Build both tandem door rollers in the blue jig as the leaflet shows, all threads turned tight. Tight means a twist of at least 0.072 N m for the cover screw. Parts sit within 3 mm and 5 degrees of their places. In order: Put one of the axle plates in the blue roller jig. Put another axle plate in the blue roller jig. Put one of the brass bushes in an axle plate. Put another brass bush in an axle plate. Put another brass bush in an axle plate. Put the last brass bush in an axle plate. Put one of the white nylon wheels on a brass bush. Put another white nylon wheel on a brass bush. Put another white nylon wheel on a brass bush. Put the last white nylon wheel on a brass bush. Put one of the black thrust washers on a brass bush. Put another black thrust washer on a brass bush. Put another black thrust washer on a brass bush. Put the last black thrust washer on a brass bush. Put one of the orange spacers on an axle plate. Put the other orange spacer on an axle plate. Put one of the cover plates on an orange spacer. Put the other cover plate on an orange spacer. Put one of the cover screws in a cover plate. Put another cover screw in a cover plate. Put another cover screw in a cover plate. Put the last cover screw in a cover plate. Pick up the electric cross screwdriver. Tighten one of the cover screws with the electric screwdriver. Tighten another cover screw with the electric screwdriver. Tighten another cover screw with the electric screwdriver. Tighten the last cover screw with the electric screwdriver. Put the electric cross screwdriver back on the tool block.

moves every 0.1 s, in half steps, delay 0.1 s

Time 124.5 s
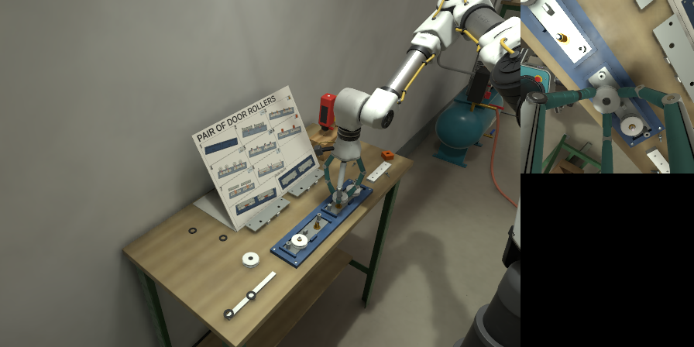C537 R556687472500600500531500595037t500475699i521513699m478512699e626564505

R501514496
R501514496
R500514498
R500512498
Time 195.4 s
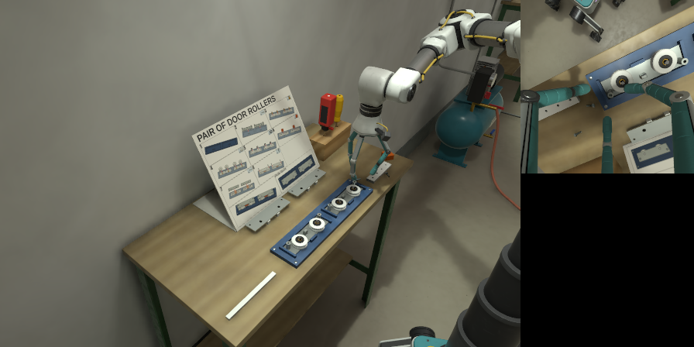C537 R575682495500600500401500511060t500463699i531518700m469518699e649590546

R578508604500446500500
R585510611500440500500
R586510616502438500500
R588510618502438500500
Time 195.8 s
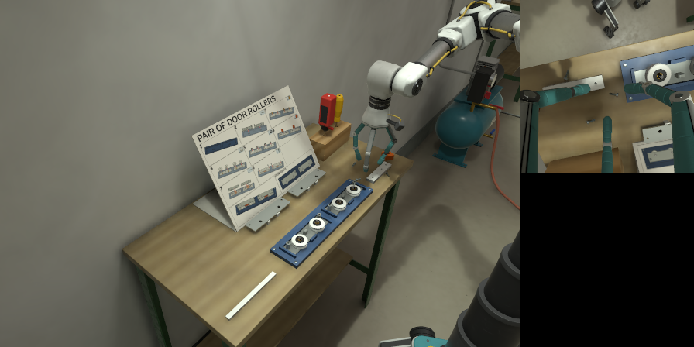C537 R586683510500600499401500485060t500463699i531518700m469518699e664582548

R588510618502438500500
R586510618502438500500
R584510615502438500500
R580512606500442500500
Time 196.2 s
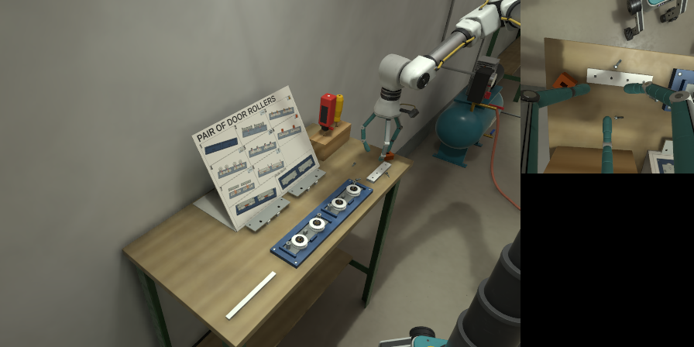C537 R599685528500600500412500453060t500463699i531518700m469518699e680573547

R563520582500456500500
R543526553500470500500
R522524527
hold
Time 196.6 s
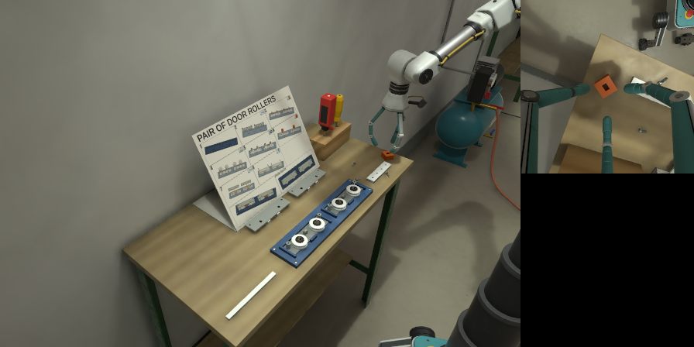C537 R610688542500600499427499432060t500463699i531518700m469518699e688567545

hold
hold
hold
hold
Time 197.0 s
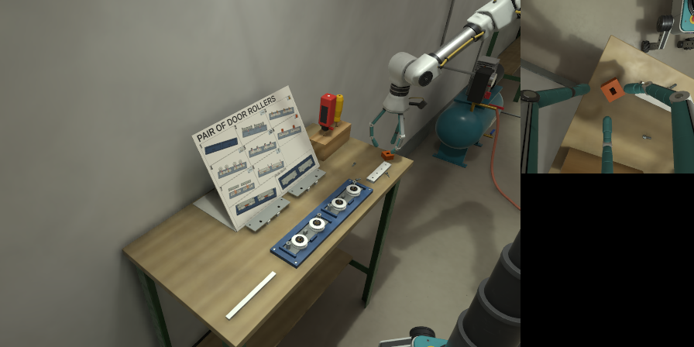C537 R611690544500600500429500430060t500463699i531518700m469518699e688567545

hold
hold
hold
R502496498
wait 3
R500498498t500504501i502501500m504497501
Rm504498501
Rt500504501i501501500m504498501
Rt500505500m505497500
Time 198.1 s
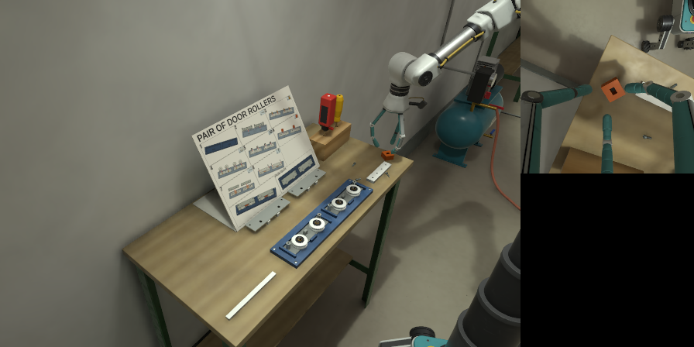C537 R611690544500600500429500430056t500467700i533519699m472516700e688567545

Rt500506500m505497500
Rt500506500m505497500
Rt500506500m505497500
Rt500506499m506497499
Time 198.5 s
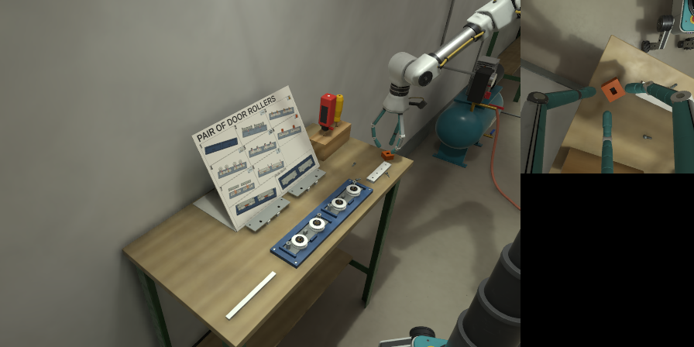C537 R611690544500600500429500430047t500474700i533519699m478513700e688567545

Rt500505499
hold
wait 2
R503508496
R505518497
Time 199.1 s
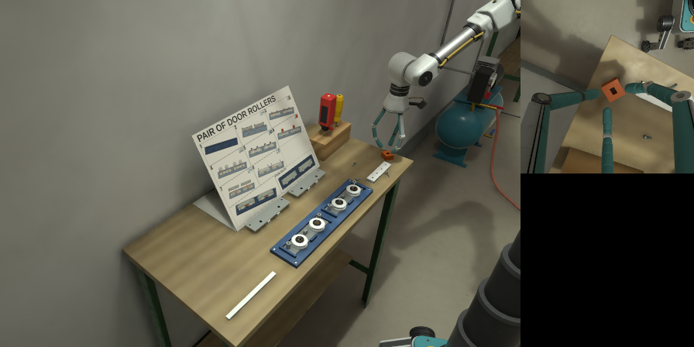C537 R611690544500600500429500430039t500480699i533519699m483510699e688567545

R505526497
R502526498
R502522498502500500500
R500516498
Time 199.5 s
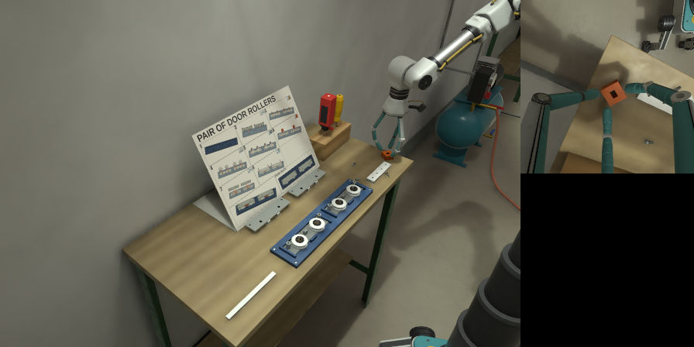C537 R611694544500600500429500430039t500480699i533519699m483510699e687568546

R503510496
hold
hold
hold
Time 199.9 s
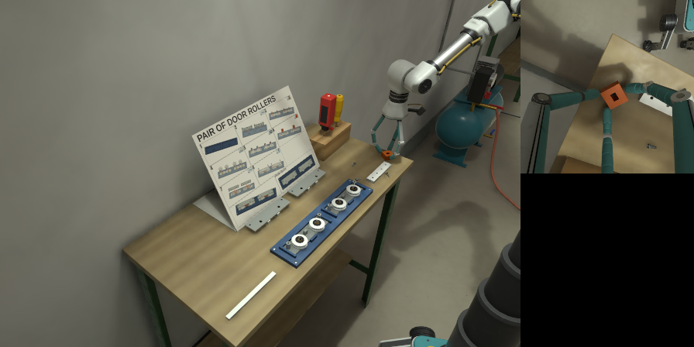C537 R611696544500600500429500430039t500480699i533519699m483510699e686569546

hold
Rt500503501i496497501m503498501
hold
Rt500504500i495497500m504497500
Rt500505499i494496499m504498499
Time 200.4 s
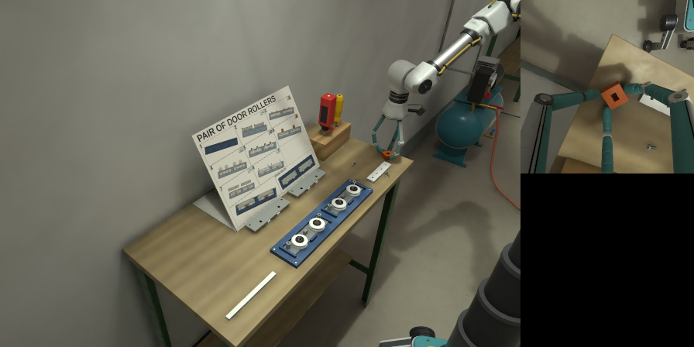C537 R612696544500600501429500430034t500482700i530517700m485509700e686569546

Rt500506499i493496499m505498499
Rt500506499m506497499
Rt500506499m506498499
Rt500506499m506498499
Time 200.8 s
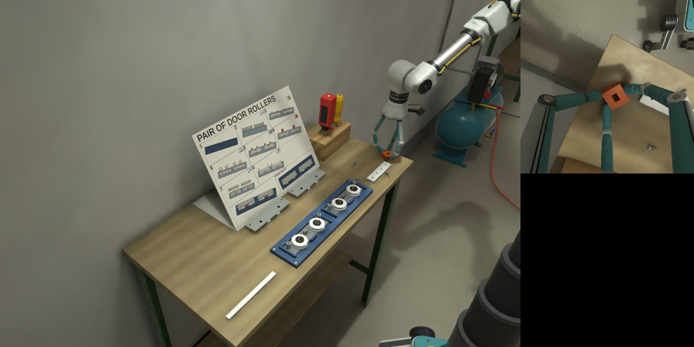C537 R612696544500600501429500430028t500486700i529518701m488506700e686569546

Rm505500499
R500498498t500505498m504501498
hold
hold
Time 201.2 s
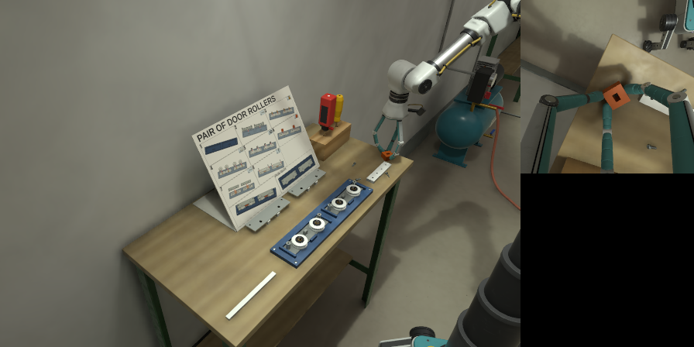C537 R611696544500600501429500430026t500488699i530518701m490506699e686569546

hold
R497476493
R492458485500496500500
R470446459500490500500
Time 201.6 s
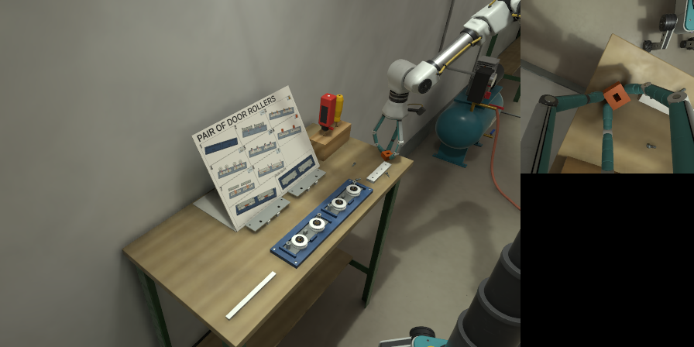C537 R611695544500600501429500430027t500489699i531518701m490507699e686569546

R445448431500482500500
R422454408500474500500
R412458396500470500500
R409460390500468500500
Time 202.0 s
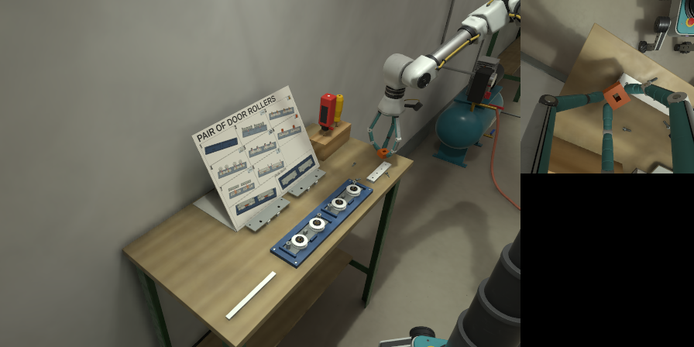C537 R603688534500600500436500423027t500489699i531518701m490507699e684570546

R407460388500470500500
R407466388500470500500e402554506
R405472385500470500500
R405484385500468500500
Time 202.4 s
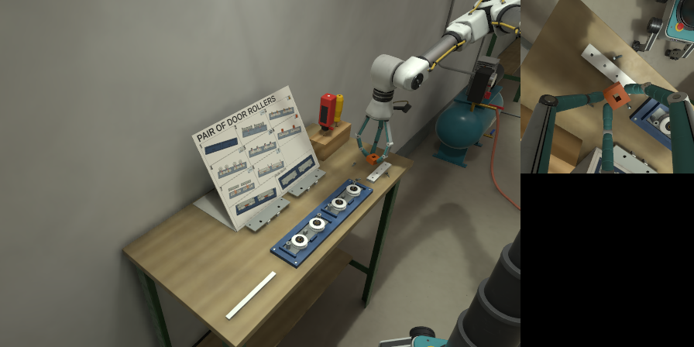C537 R588682518500600500449500414027t500489699i531518701m490507699e671579548

R405494385500468500500
R405504385500468500500
R405506385500468500500
R407508388500470500500
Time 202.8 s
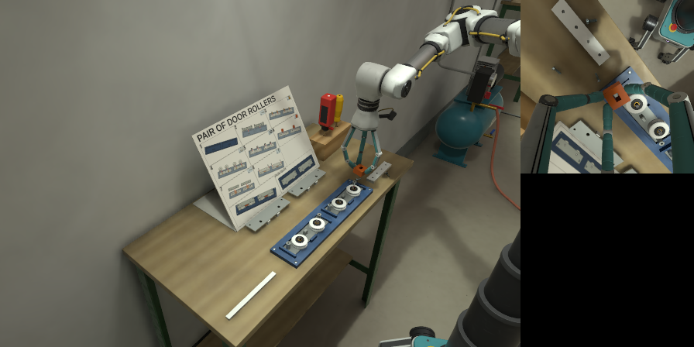C537 R573682500500600500465500406027t500489699i531518701m490507699e652588547

R414510395500472502500
R433520418500478502500
R457526445
R478524471500492502500
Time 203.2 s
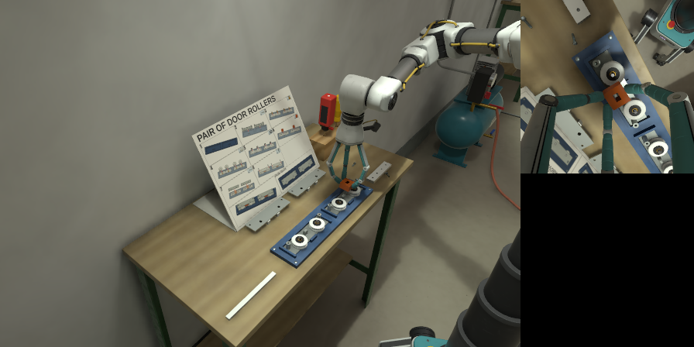C537 R560684486500600500479500402027t500489699i531518701m490507699e633596541

hold
hold
hold
hold
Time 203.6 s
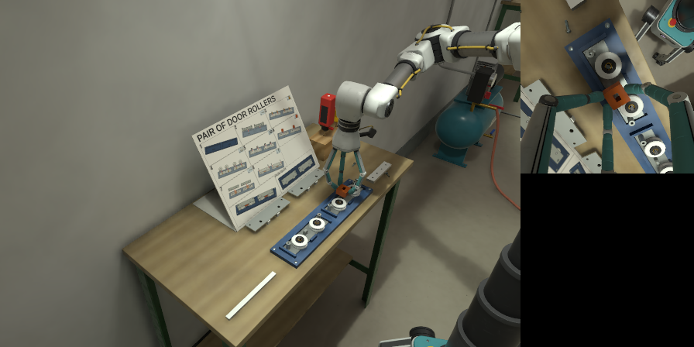C537 R558687483500600500481500402027t500489699i531518701m490507699e629599539

hold
R504500499500502498500
R506502501499506496500e500492502
R508506501497508493500
R506508501497508493500
R504510499
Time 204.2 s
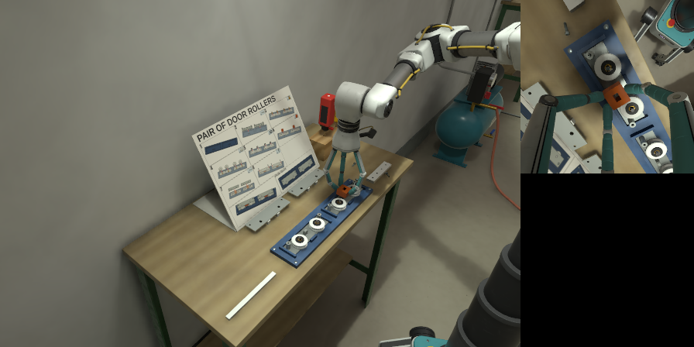C537 R559688484501600499479499402027t500489699i531518701m490507699e629598539

R503510496
R503512496
R503512496
R503514496
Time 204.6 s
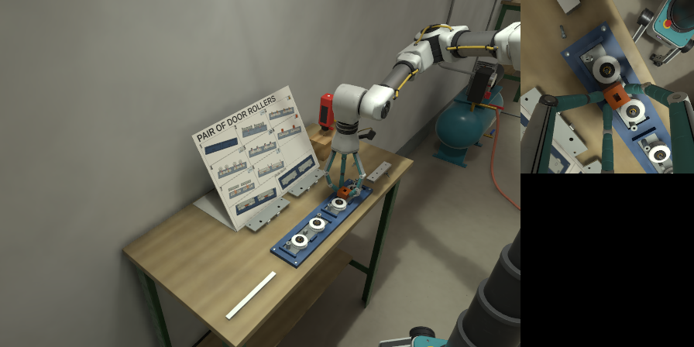C537 R559690484503600498477499403026t500489699i530518701m490507699e629598538

R503514496
R503512496
hold
hold
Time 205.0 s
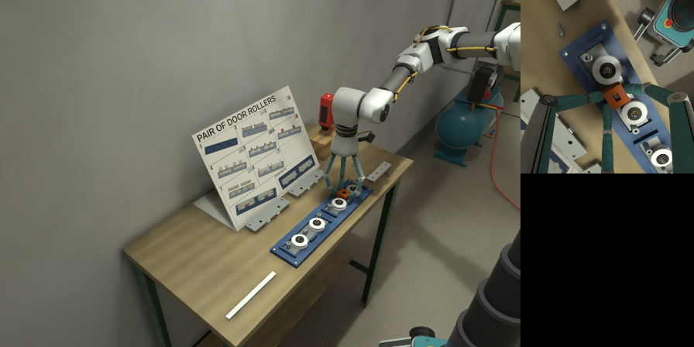C537 R559692484503600498477499403026t500488699i530518701m490506699e629599538

hold
hold
Rt500499501i494496499m499500501
Rt500499500i497498499
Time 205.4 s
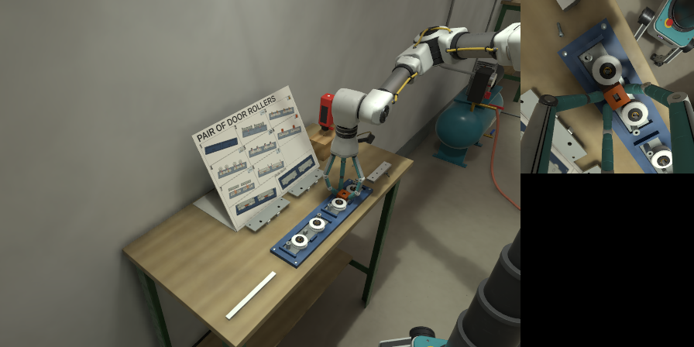C537 R559693484503600498477499403027t500488699i530518701m490506699e629600538

R503486496i501500500m500501500
R503474496i502501500m500502499
R503466496t500499499i502501500m499502499
R503466496t500498500i502501500m498502500
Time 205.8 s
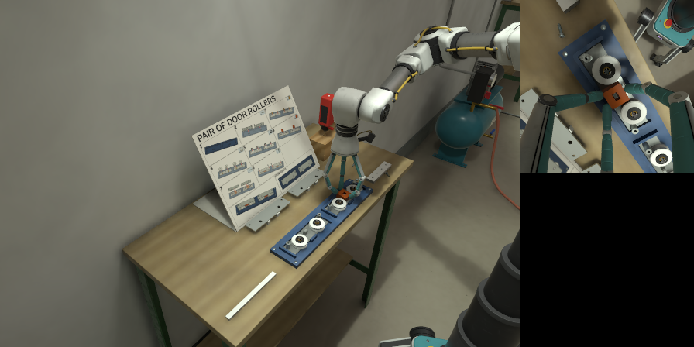C537 R559691484503600498477499403030t500487699i531519701m488507699e629599538

R502474498t500494500i504502500m495503500
Rt500485501i507504500m488507501
Rt500481501i511506499m484509501
Rt500485500i508504499m486508501
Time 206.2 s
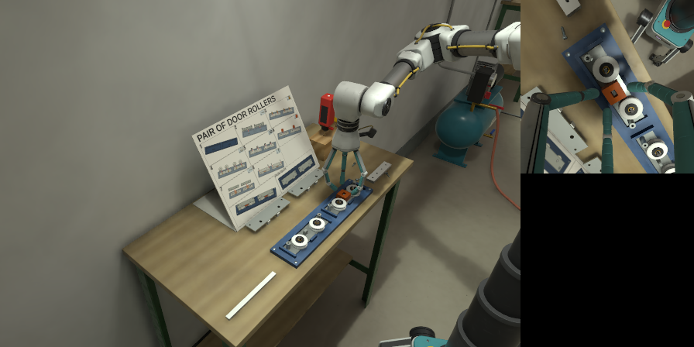C537 R559687483503600498477499403049t500475700i537522701m480512699e629598539

Ri503501499
Ri498498500
R500494500t500503500i498499500m503498500
R501480508t500509500i494496500m509495500
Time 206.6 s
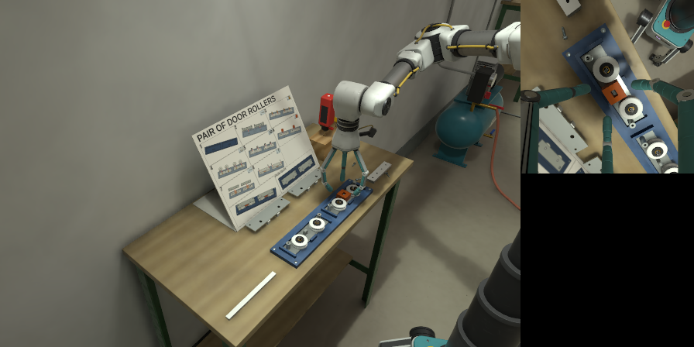C537 R559687484503600498477499403067t500464699i542524700m469518700e629598539

R501458520502498502500t500512500i490494499m511494499
R502428539503498505500t500512500i489494499m511493499
R502404553503496505500t500505500i489494500m505497500
R503386563503496505500t500505500i490494500m504498500
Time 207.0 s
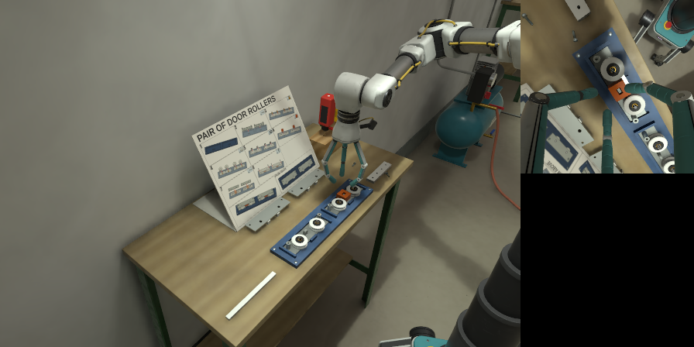C537 R559681487502600499477499403040t500478699i531518699m481511699e631595540

R502378569503496505500i490494500m502499500
R501378577503496505500i490494500
R498382585505496505500t500504499i496498499m506496499
R496388594506496503500t500500501i499500500m500499500
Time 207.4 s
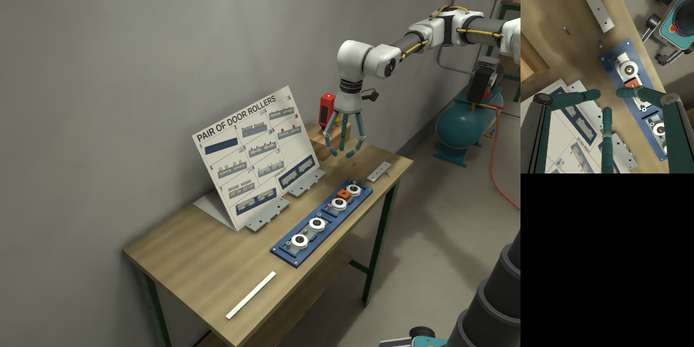C537 R559663499499600501480500402026t500482699i518510699m484509699e638587544

R491396602506496503500t500499500i499500500m499500500
R488406609503496505500i498499501e539458512
R487418617505496505500e535464509
R484428625505496505500e533468509
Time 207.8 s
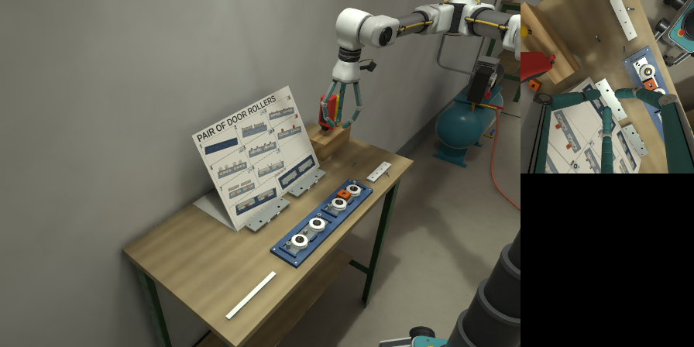C537 R557647515497600503482502402025t500481699i517510699m484509699e644580547

R483438629505496505500
R481446633505496505500
R479450634505496505500
R474462636507496505500
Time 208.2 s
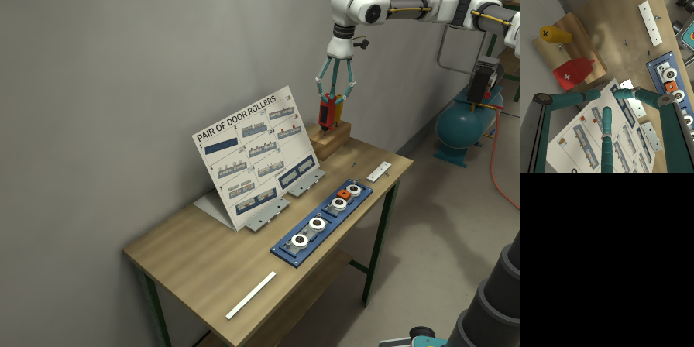C537 R554638536494600505484504401024t500481699i516510700m484509699e648576548

R468478635507496507500
R461502632509496509500
R455524627510498512500
R453544618512500512500
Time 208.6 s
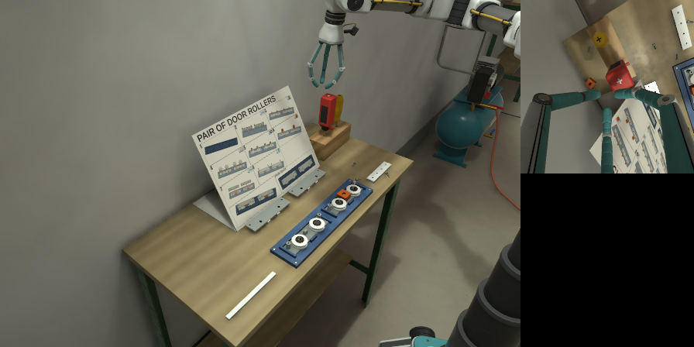C537 R549635557491599507486506401024t500481699i516510700m484509699e647575547

R454560609514500512500
R464580584513500510500
R476596557509500509500
R487604533507500507500e490526497
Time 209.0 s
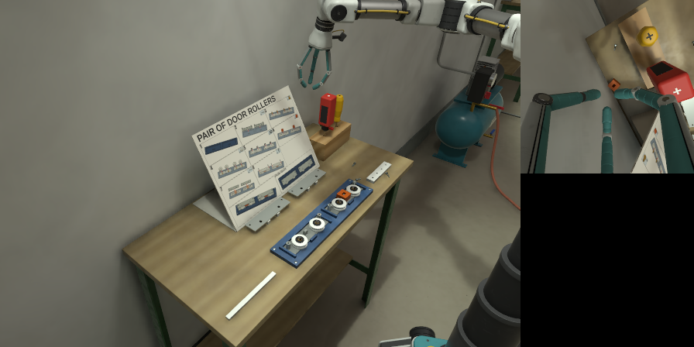C537 R541645574485598513485511402024t500481699i516510700m484509699e643578547

R494604515
R499604506
R500600500
R502588498
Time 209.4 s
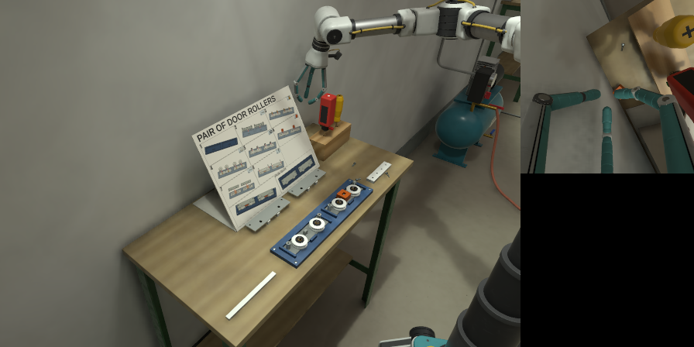C537 R540662577484598515485512402024t500481699i516510700m484509699e642582546

R503570496
R503544496
hold
hold
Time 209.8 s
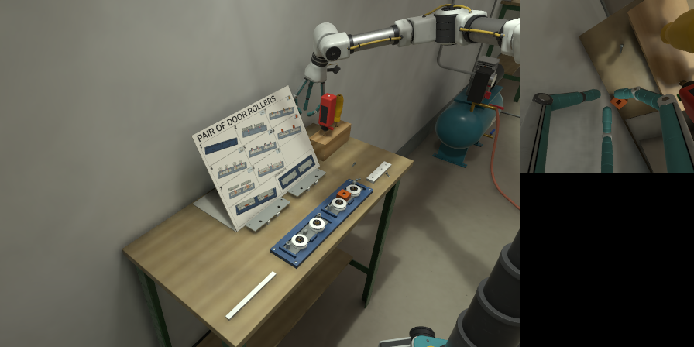C537 R540673578483597515485513402024t500481699i516510700m484509699e641586545

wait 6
R503496496
hold
hold
R492506487498502502500t500498501i502501500m498502501
R481518475493504503500
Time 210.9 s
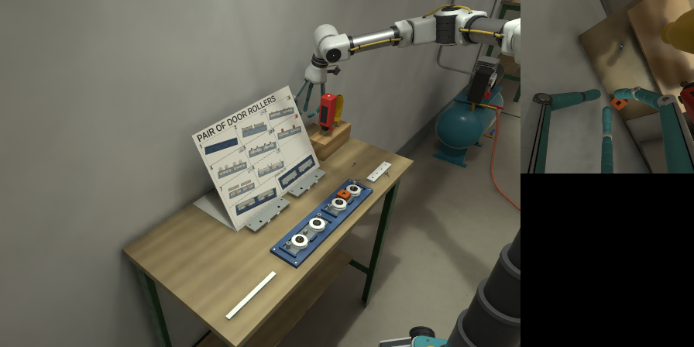C537 R540673578483597515485513402024t500481699i516510700m484509699e641587545

R471532463491504505500t500498500m498501500
R464540456489506506500
R462544452489506508500
R462546454489506508500
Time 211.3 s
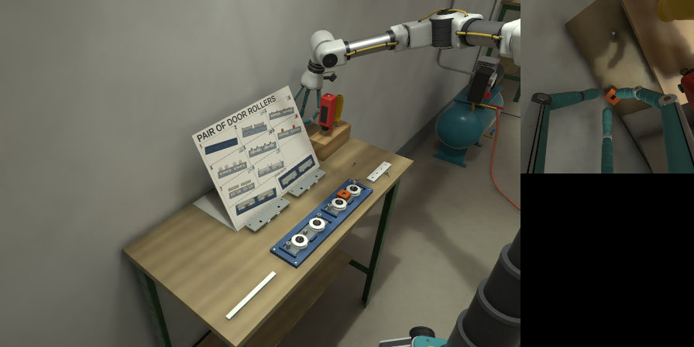C537 R535679572481598511483508402029t500479699i518511700m482510699e638589544

R466546459491506507500
R471548465493504505500
R477546475
R484540482
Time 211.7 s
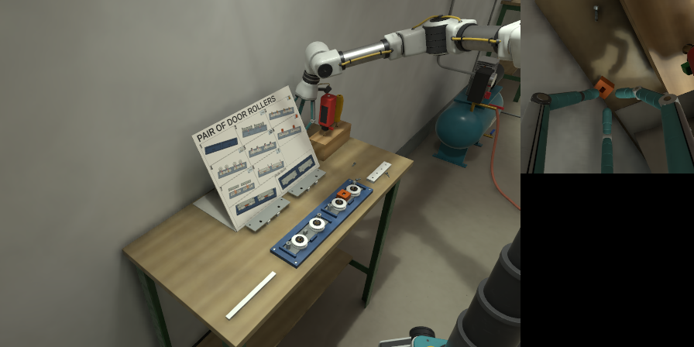C537 R529686566478597507479502402029t500479699i518511700m482510699e634593542

R492528489
hold
R501504496500500500500
hold
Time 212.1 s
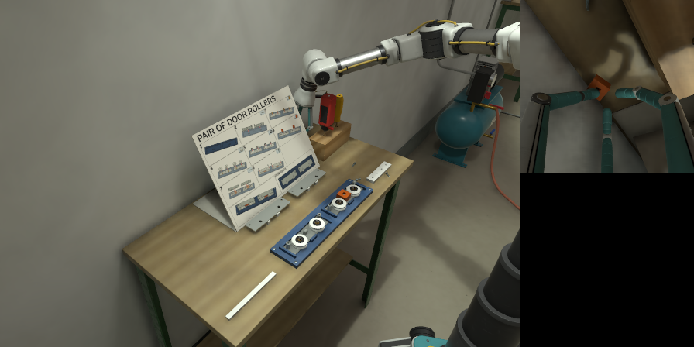C537 R528691565478597506479502402029t500479699i518511700m482510699e631596540

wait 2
R498502498
R496506499
R496510499
R498510498
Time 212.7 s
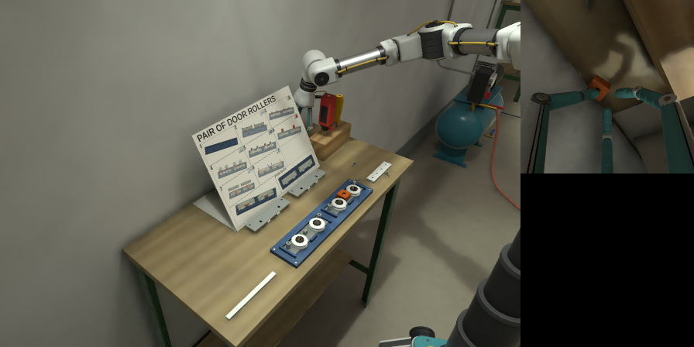C537 R527692565478597506479501402029t500479699i518511700m482510699e631596540

R500510498
R502508498
hold
hold
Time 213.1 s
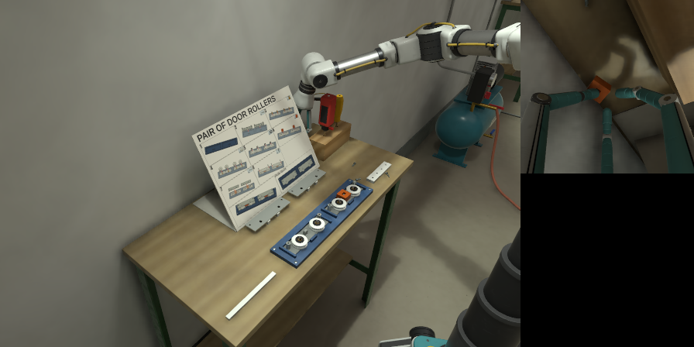C537 R527694565478597506479501402029t500479699i518511700m482510699e630597539

hold
hold
R505496495495500495500
R509496491490500488500e469496487
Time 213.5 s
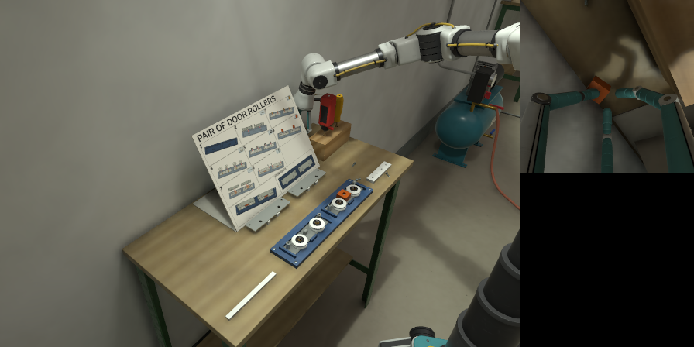C537 R527694565478597506479501402029t500479699i518511700m482510699e630597539

R510494487486500484500e454494483
R510494485484498482500
R510494485484498482500
R512492486484498482500
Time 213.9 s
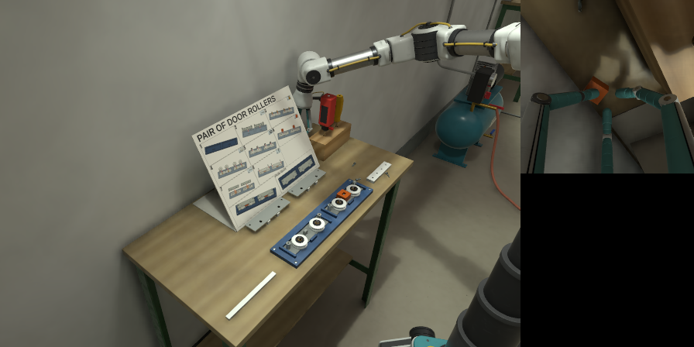C537 R528694564486599499480496402029t500479699i518511700m482510699e625596538

hold
R505492493
R501488496
R500482498
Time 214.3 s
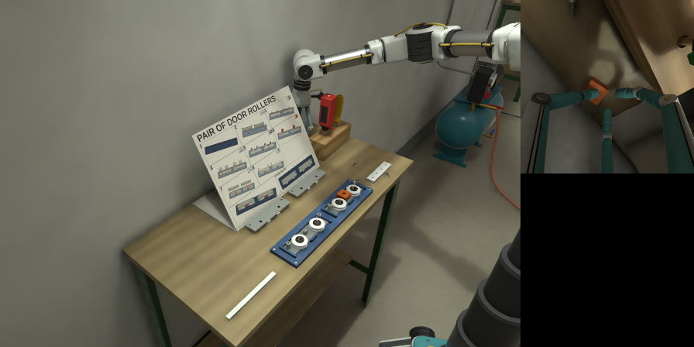C537 R530694562492599493480492402029t500479699i518511700m482510699e620596535

R500482498
hold
hold
hold
